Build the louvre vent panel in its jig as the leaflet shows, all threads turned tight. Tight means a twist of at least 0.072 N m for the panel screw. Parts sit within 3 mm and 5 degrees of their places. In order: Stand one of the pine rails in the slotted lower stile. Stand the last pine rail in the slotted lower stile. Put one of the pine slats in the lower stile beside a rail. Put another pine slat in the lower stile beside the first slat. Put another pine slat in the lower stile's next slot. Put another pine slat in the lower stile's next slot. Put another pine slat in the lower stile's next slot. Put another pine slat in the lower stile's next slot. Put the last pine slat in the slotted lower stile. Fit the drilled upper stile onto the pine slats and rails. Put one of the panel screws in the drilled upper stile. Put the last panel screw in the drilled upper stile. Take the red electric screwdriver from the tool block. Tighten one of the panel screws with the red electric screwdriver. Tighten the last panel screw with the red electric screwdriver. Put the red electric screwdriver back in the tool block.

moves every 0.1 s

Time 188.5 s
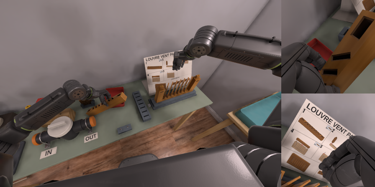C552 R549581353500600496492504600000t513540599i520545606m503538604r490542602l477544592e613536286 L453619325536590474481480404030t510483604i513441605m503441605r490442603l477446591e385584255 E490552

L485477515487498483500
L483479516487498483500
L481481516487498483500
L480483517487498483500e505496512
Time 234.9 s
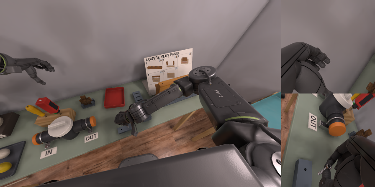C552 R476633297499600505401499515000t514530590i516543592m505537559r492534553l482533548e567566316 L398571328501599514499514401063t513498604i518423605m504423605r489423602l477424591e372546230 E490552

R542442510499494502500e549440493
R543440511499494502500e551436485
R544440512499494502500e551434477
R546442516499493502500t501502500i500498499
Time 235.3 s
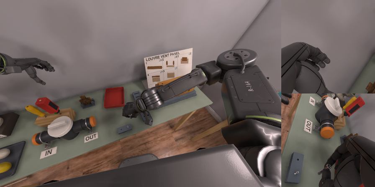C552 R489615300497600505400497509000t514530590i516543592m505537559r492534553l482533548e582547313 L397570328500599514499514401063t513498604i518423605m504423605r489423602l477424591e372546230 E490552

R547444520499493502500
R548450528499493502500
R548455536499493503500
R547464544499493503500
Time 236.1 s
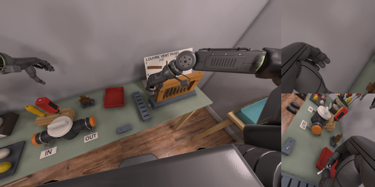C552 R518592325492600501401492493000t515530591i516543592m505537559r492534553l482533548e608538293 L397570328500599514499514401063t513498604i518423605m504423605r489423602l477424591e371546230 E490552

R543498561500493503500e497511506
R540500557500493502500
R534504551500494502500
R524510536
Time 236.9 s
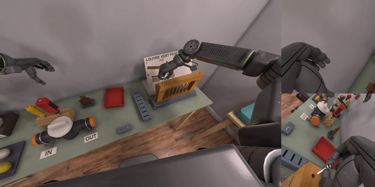C552 R534596348488599499402488484000t515530591i516543592m505537559r492534553l482533548e606544296 L397570328500599514499514401063t513498604i518423605m504423605r489423602l477424591e371546229 E490552

hold
hold
hold
R499503499498500499500
R499506499496500499500
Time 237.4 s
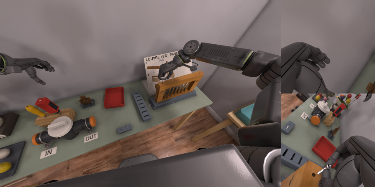C552 R534597348488599499402488484000t515530591i516543592m505537559r492534553l482533548e605545297 L397570328500599514499514401063t513498604i518423605m504423605r489423602l477424591e371546230 E490552

R499507499495500499500
R500507500
hold
R500502499
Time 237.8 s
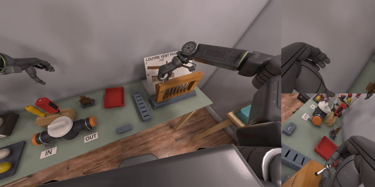C552 R533599348489599495402489485000t515530591i516543592m505537559r492534553l482533548e604545298 L397570328500599514499514401063t513498604i518423605m504423605r489423602l477424591e372546229 E490552

hold
hold
hold
R501501499
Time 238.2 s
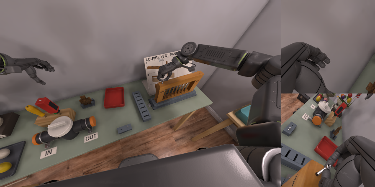C552 R533599348489599495402489485000t515530591i516543592m505537559r492534553l482533548e604546298 L397570328500599514499514401063t513498604i518423605m504423605r489423602l477424591e371546230 E490552

hold
R501502499
R501502499
R500504499
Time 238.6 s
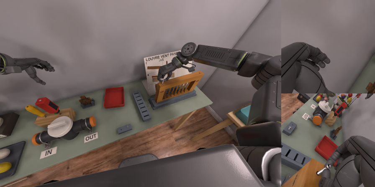C552 R533600348489599495402489485000t515530591i516543592m505537559r492534553l482533548e604546298 L397570328500599514499514401063t513498604i518423605m504423605r489423602l477424591e371546230 E490552

R500506499
R500507499
R501507499
R501505499
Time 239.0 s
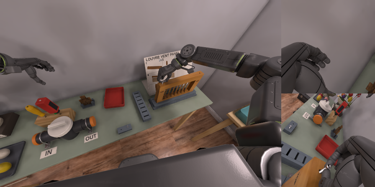C552 R533602348489599495402489485000t515530591i516543592m505537559r492534553l482533548e604547299 L397570328500599514499514401063t513498604i518423605m504423605r489423602l477424591e371546229 E490552

hold
hold
hold
Ri500499499
Rt500501500
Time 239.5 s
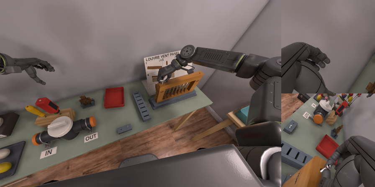C552 R533603348489599495402489485000t515530591i516543592m505537559r492534553l482533548e604547299 L397570328500599514499514401063t513498604i518423605m504423605r489423602l477424591e371546230 E490552

Rt500499500i500501500
Rt500498500
Rt500497500i500502500
Rt500497500i499503500
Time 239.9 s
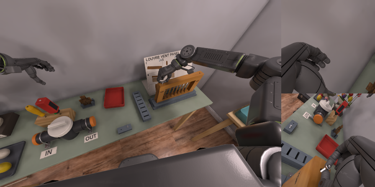C552 R533603348489599495402489485000t514528591i516545592m505537559r492534553l482533548e604547299 L397570328500599514499514401063t513498604i518423605m504423605r489423602l477424591e371546230 E490552

Rt500495500i499507500
Rt500494501i499510500m500500502r500500501l500500501
Rt500497500r500500502
hold
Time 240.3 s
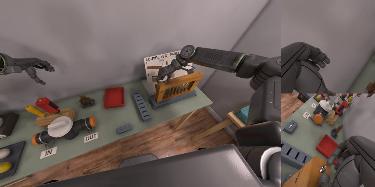C552 R533603348489599495402489485010t514523591i515554592m505537561r492534554l482533549e604547299 L397570328500599514499514401063t513498604i518423605m504423605r489423602l477424591e371546230 E490552

Rm500500502l501500501
Rr500500501
hold
Rl500500501
R500498498
R499490497e499492500
R496483494500501500500
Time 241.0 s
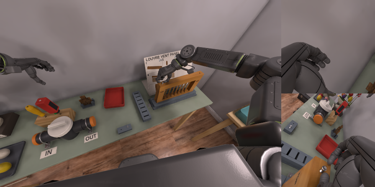C552 R533602348489599495402489485010t514524591i515555592m505537562r492534555l482533550e604547299 L397570328500599514499514401063t513498604i518423605m504423605r489423602l477424591e371546229 E490552

R486480485501503499500
R474483474501505498500
R462489463502507498500
R454495455502508497500
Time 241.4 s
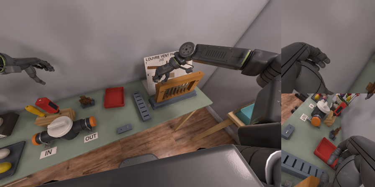C552 R527597342491600496401491489010t514524591i515555592m505537562r492534555l482533550e605542297 L397570328500599514499514401063t513498604i518423605m504423605r489423602l477424591e371546230 E490552

R450502450502509497500e492480504
R448509449502510498500
R450520450502509498500
R453531453502509498500e468486522
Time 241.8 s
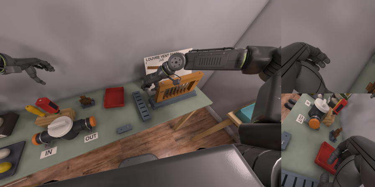C552 R511600328495600500400495499010t514524591i515555592m505537562r492534555l482533550e601536300 L397571328500599514499514401063t513498604i518423605m504423605r489423602l477424591e371546230 E490552

R458541457502508498500e464501526
R462549460502507499500e463517528
R465554463502505500500e465536527
R467557465501505500500
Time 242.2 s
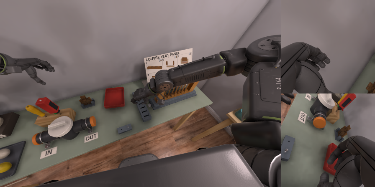C552 R498614315498600502400498507010t514524591i515555592m505537562r492534555l482533550e590539308 L397571328500599514499514401063t513498604i518423605m504423605r489423602l477424591e372546230 E490552

R467558466501506500500
R467558468502507500500
R468557470502507499500
R471554472502506499500
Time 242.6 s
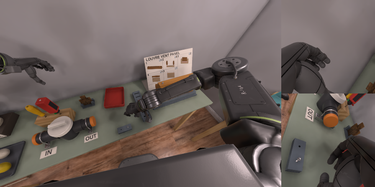C552 R489630306499600503401499512010t514524591i515555592m505537562r492534555l482533550e579559314 L397570328500599514499514401063t513498604i518423605m504423605r489423602l477424591e372546230 E490552

R476547476502505499500
R482540482502504500500
R490533489e485532494
R495528494
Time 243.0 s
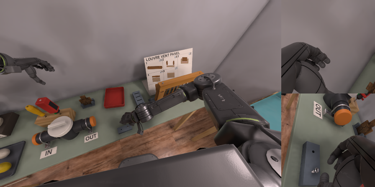C552 R481645299501600505402500517010t514524591i515555592m505537562r492534555l482533550e572575313 L397570328500599514499514401063t513498604i518423605m504423605r489423602l477424591e372546230 E490552

R499524497
R500521498
R501514499
hold
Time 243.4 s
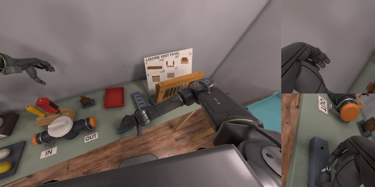C552 R481653299501600505402500518010t514524591i515555592m505537562r492534555l482533550e570580311 L397571328500599514499514401063t513498604i518423605m504423605r489423602l477424591e372546230 E490552

hold
hold
hold
Rt500503500i500497500
R501500500t500505500i500495500
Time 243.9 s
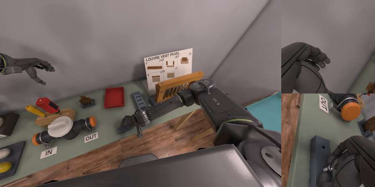C552 R481653299500600505402500518008t514525591i515554592m505537562r492534555l482533550e570580311 L397571328500599514499514401063t513498604i518423605m504423605r489423602l477424591e372546230 E490552

Ri500495500
Ri501495500
Ri501495500
Rt500501500i501495500
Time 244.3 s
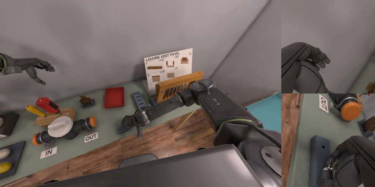C552 R481654299500600505402500518001t514529591i516548592m505537562r492534555l482533550e570580311 L397571328500599514499514401063t513498604i518423605m504423605r489423602l477424591e372546230 E490552

Rt500502500i500495500
Rt500504499i500495499
Rt500504499
Rt500501499i500498499
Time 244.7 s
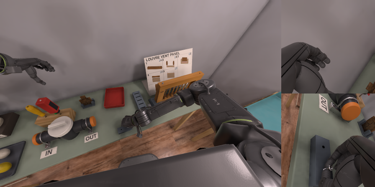C552 R481654299500600505402500518000t514531591i516544592m506537562r492534555l482533550e570580311 L397571328500599514499514401063t513498604i518423605m504423605r489423602l477424591e372546230 E490552

Rm500500499r500500499l500500499
Rm500500498r500500498l500500498
Rt501502499i501498499
Rm500500498r500500498
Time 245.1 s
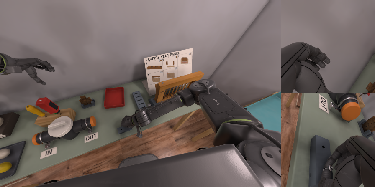C552 R481654299500600505402500518000t514530591i516544592m506537561r492534554l482533548e570580311 L397571328500599514499514401063t513498604i518423605m504423605r489423602l477424591e372546230 E490552

R501498499
R501496499
R501494499
R501493499
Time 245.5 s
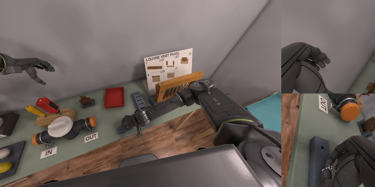C552 R481653299501600505402500518000t515530591i517544592m506537560r492534553l482533548e570580311 L397571328500599514499514401063t513498604i518423605m504423605r489423602l477424591e372546230 E490552

R501494499
hold
hold
hold
hold
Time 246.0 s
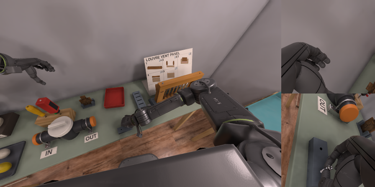C552 R481651299501600505402500518000t515530591i517544592m506537560r492534553l482533548e571579311 L397571328500599514499514401063t513498604i518423605m504423605r489423602l477424591e372546230 E490552

R501491499
R501483499
R502476500
R503473500
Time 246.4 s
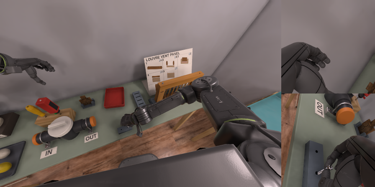C552 R481647299500600505402499518000t515530590i517544592m506537560r492534553l482533548e571577312 L397571328500599514499514401063t513498604i518423605m504423605r489423602l477424591e372546230 E490552

R508472504500501500500e508478505
R516471508e516473503
R528468516500503500500e529467499
R539465523500503501500e541461493
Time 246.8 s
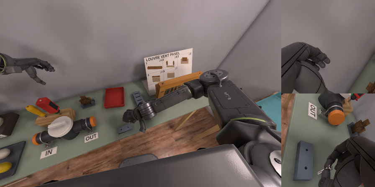C552 R486637302501600505402499520000t515530590i517544592m506537560r492534553l482533548e576569313 L398571328501599514499514401063t513498604i518423605m504423605r489423602l477424591e372546230 E490552

R547461527500504501500e549455487
R551459530500504501500
R552457531501504501500
R552457531501504501500
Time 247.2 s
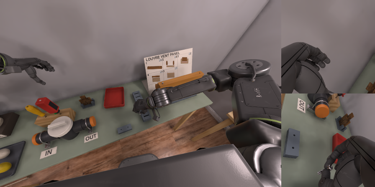C552 R501624312500600506403498524000t515530590i517544592m506537560r492534553l482533548e592555308 L397570328500599514499514401063t513498604i518423605m504423605r489423602l477424591e372546230 E490552

R552457532500505501500
R552457532500505501500
R553457532500505502500e543481456
R554457532501504502500
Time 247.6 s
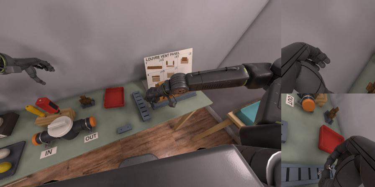C552 R518611322498600506404497529000t515530590i517544592m506537560r492534553l482533548e607544296 L397570328501599514499514401063t513498604i518423605m504423605r489423602l477424591e372546230 E490552

R555459532500504502500
R556462533500504501500
R557466535500505501500
R559470536500505501500
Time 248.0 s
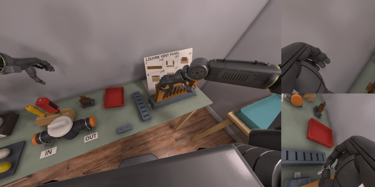C552 R535599333497600507406495534000t515530590i517544592m506537560r492534553l482533548e617544282 L397570328500599514499514401063t513498604i518423605m504423605r489423602l477424591e371546230 E490552

R561475537501505501500
R563480537501505501500
R564485538501505501500
R564490538501505501500e503500493
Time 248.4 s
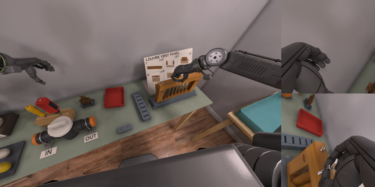C552 R554593345496600507408493539000t515530590i517544592m506537560r492534553l482533548e621546275 L397570328500599514499514401063t513498604i518423605m504423605r489423602l477424591e371546230 E490552

R564494538501505501500
R564497538501505501500
R565499539501506501500
R565499539501506501500
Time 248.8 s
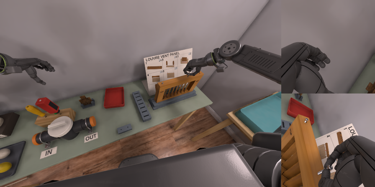C552 R574593357494599508410491543000t515530590i517544592m506537560r492534553l482533548e621547274 L397571328500599514499514401063t513498604i518423605m504423605r489423602l477424591e371546230 E490552

R565500539501506501500
R563500538501505500500
R559501536501505500500
R551504531501505500500e481498531
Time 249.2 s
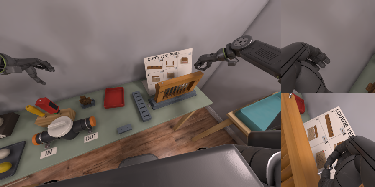C552 R594593369493599509413489548000t515530590i517544592m506537560r492534553l482533548e618547281 L397571328500599514499514401063t513498604i518423605m504423605r489423602l477424591e371546230 E490552

R536510522
R521515512
R509513505
hold
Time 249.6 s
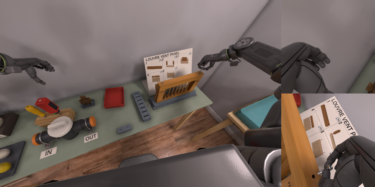C552 R601597373493599510414489550000t515530590i517544592m506537560r492534553l482533548e614547287 L397570328500599514499514401063t513498604i518423605m504423605r489423602l477424591e371546229 E490552

hold
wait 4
R499499498
hold
R499499498
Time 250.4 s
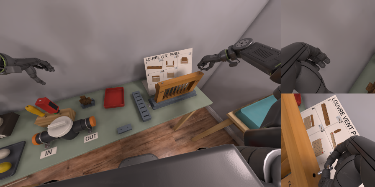C552 R601597373493599510414489550000t515530590i517544592m506537560r492534553l482533548e614547287 L397570328500599514499514401063t513498604i518423605m504423605r489423602l477424591e371546230 E490552

hold
hold
R500502499500500502500
R500504498500500504500
R500505498
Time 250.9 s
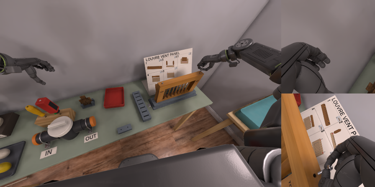C552 R601598373492599510414488550000t515530590i517544592m506537560r492534553l482533548e614548287 L397570328500599514499514401063t513498604i518423605m504423605r489423602l477424591e371546230 E490552

R500505498
hold
hold
R499500499
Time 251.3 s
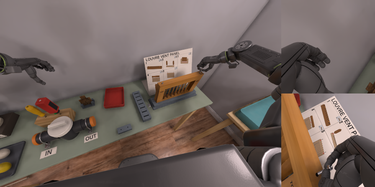C552 R601599373490599510415486550000t515530590i517544592m506537560r492534553l482533548e614548287 L397570328500599514499514401063t513498604i518423605m504423605r489423602l477424591e371546230 E490552

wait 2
R500500499
R500501499
R500502499
R500503499
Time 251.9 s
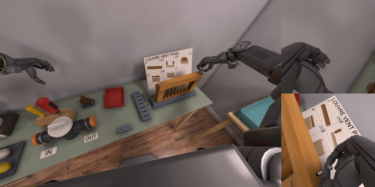C552 R601600373490599510415486550000t515530590i517544592m506537560r492534553l482533548e614549287 L397570328500599514499514401063t513498604i518423605m504423605r489423602l477424591e371546230 E490552

R500504499
R500505499
R500506499
R500507499
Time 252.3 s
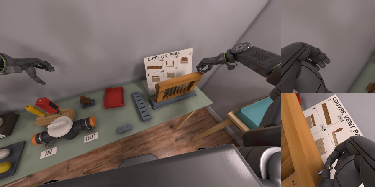C552 R601601373490599510415486550000t515530590i517544592m506537560r492534553l482533548e614549288 L397570328500599514499514401063t513498604i518423605m504423605r489423602l477424591e371546230 E490552

R500506499
hold
hold
hold
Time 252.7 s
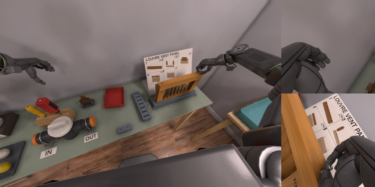C552 R601603373490599510415486550000t515530590i517544592m506537560r492534553l482533548e613550288 L397570328500599514499514401063t513498604i518423605m504423605r489423602l477424591e371546230 E490552

hold
Rt500501500 L499489499500499500500
Rt499500500i500499500 L498478499
Rt500499500i500501500 L498464499500497500500
Rt500498500i500502500 L497457499500496500500
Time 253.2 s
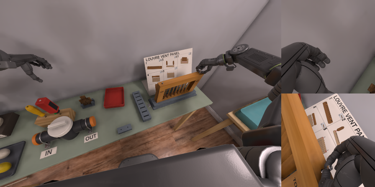C552 R601603373490599510415487550000t514530591i517544592m506537560r492534553l482533548e613550288 L397565328500599514501514401063t513498604i518423605m504423605r489423602l477424591e371545231 E490552

Rt501497500i500503500 L495462499500494500500
R499497498t500497500i500503500 L494472500500494500500
R498489498t500493501i499510500m500500501r500500501l500500501 L494484500500495500500
R494481497t500496500m500500502r500500502
